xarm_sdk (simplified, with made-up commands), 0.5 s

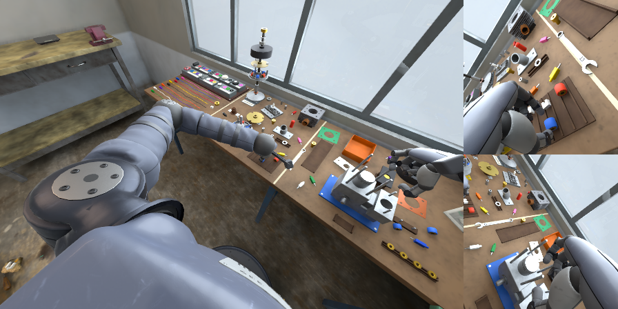R 520 -189 1024, 0 0 -100, 91 42 0, 25, tips 16 19 106, 16 75 108, 6 43 74, -10 40 66, -22 39 59. L 543 171 821, 1 21 -98, -100 5 0, 15, tips 15 -26 124, 15 -68 125, 6 -43 74, -10 -41 66, -22 -39 60. Base. Head 35 52. Camera 111 43 1384, 50 36 -79, 58 -81 0
right.set_servo_cartesian([520.5, -188.7, 1024.3, 179.9, 0.0, 115.0])
right.set_gripper_position(223)
right.move_thumb(16.1, 18.8, 106.1)
right.move_index(16.4, 74.6, 107.7)
right.move_middle(6.4, 43.4, 74.0)
right.move_ring(-9.6, 40.2, 65.7)
right.move_little(-21.7, 39.0, 59.2)
left.set_servo_cartesian([543.0, 171.5, 820.9, -179.9, 12.1, -93.1])
left.set_gripper_position(131)
left.move_thumb(14.8, -26.0, 123.9)
left.move_index(15.3, -68.0, 125.4)
left.move_middle(6.4, -43.5, 74.0)
left.move_ring(-10.3, -40.5, 65.7)
left.move_little(-21.7, -38.6, 59.8)
base.move(0.0, 0.0, 0.0)
head.move(35.4, 52.0)

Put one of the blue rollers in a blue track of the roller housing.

right.set_servo_cartesian([520.6, -188.7, 1024.3, 179.9, 0.0, 115.0])
right.set_gripper_position(226)
right.move_thumb(16.0, 18.3, 106.1)
right.move_index(16.6, 75.1, 107.3)
right.move_middle(6.4, 43.4, 74.1)
right.move_ring(-9.6, 40.2, 65.8)
right.move_little(-21.6, 38.9, 59.2)
left.set_servo_cartesian([542.6, 171.5, 807.1, -179.8, 12.1, -93.1])
left.set_gripper_position(132)
left.move_thumb(15.0, -25.8, 123.9)
left.move_index(15.2, -68.1, 125.4)
left.move_middle(6.3, -43.5, 74.1)
left.move_ring(-10.3, -40.5, 65.1)
left.move_little(-21.4, -38.6, 59.8)
base.move(0.1, 0.0, 0.0)
